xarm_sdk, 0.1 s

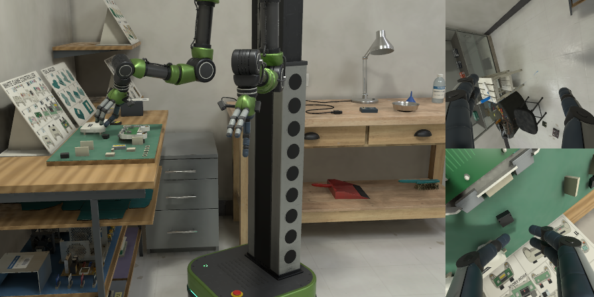R 531 -248 86, 55 -3 -83, 68 60 42, 31, tips 0 -25 146, 12 23 147, -12 23 147. L 346 470 130, 43 40 -81, -60 -54 -59, 126, tips 0 75 145, 12 -74 147, -12 -74 147. Base. Camera 1059 1621 474, -48 -84 -26, -87 50 -1
right.set_servo_cartesian([531.2, -247.6, 86.3, 153.1, 20.6, 121.6])
right.set_gripper_position(208)
right.move_thumb(0.0, -24.6, 145.6)
right.move_index(11.5, 23.3, 146.8)
right.move_middle(-11.5, 23.5, 146.9)
left.set_servo_cartesian([345.9, 470.3, 130.4, -143.9, 0.6, -47.8])
left.set_gripper_position(850)
left.move_thumb(0.0, 75.2, 145.4)
left.move_index(11.5, -74.1, 146.5)
left.move_middle(-11.5, -74.1, 146.5)
base.move(0.0, 0.0, 0.0)

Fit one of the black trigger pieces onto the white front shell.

right.set_servo_cartesian([529.1, -247.2, 81.8, 170.5, 23.9, 154.2])
right.move_thumb(0.0, -24.5, 145.6)
right.move_index(11.5, 23.2, 146.9)
right.move_middle(-11.5, 23.3, 146.9)
left.set_servo_cartesian([345.8, 470.1, 130.6, -143.9, 0.6, -47.8])
base.move(0.0, 0.2, 0.0)
